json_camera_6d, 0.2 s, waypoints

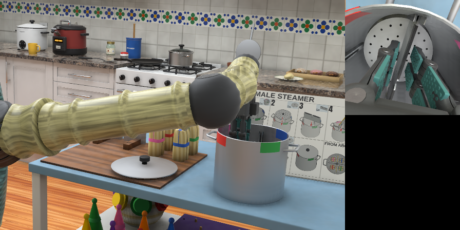R 208 83 1508, -5 97 23, 43 -19 88, 22. Camera 566, 5 -97 -23
{"arm": {"position": [0.208, 0.083, 1.508], "rotation": [-0.901, -0.140, 0.410, 0.431, -0.187, 0.883], "gripper": 0.022}}

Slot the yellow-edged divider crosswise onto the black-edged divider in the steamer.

{"arm": {"position": [0.209, 0.070, 1.505], "rotation": [-0.901, -0.139, 0.410, 0.431, -0.189, 0.882], "gripper": 0.022}}
